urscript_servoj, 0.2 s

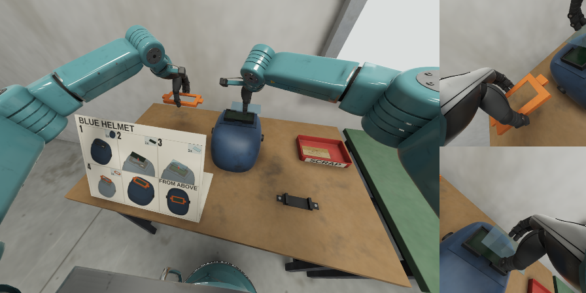R joints 106 8 -97 65 -119 69 -110, 676 -33 212, 7 0 -100, 99 -10 7, 54, tips 15 12 125, 24 81 126, 6 81 126. L joints 95 36 -73 79 61 -72 37, 667 214 236, 2 0 -100, -100 9 -2, 67, tips 15 -4 125, 21 -86 125, 4 -86 125. Torso joints 262. Base. Camera 164 9 535, 66 8 -75, 12 -99 0
servoj([1.8482, 0.1392, -1.6998, 1.1374, -2.0855, 1.2101, -1.9112]) # right
rq_move(112) # right
set_thumb([0.015, 0.012, 0.125]) # right
set_index([0.024, 0.081, 0.126]) # right
set_middle([0.006, 0.081, 0.126]) # right
servoj([1.6546, 0.6357, -1.2718, 1.3842, 1.0599, -1.2650, 0.6513]) # left
rq_move(78) # left
set_thumb([0.015, -0.004, 0.125]) # left
set_index([0.021, -0.086, 0.125]) # left
set_middle([0.004, -0.086, 0.125]) # left
set_torso([0.262])
set_base([0.000, 0.000, 0.0000])

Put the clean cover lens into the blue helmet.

servoj([1.8102, 0.0879, -1.7303, 1.1135, -2.1593, 1.1692, -1.8350]) # right
rq_move(151) # right
set_thumb([0.015, 0.017, 0.124]) # right
set_index([0.024, 0.078, 0.125]) # right
set_middle([0.006, 0.079, 0.125]) # right
servoj([1.6552, 0.6350, -1.2718, 1.3850, 1.0595, -1.2659, 0.6523]) # left
rq_move(117) # left
set_thumb([0.015, -0.013, 0.125]) # left
set_index([0.020, -0.081, 0.125]) # left
set_middle([0.004, -0.081, 0.124]) # left
set_base([0.000, 0.000, -0.0001])
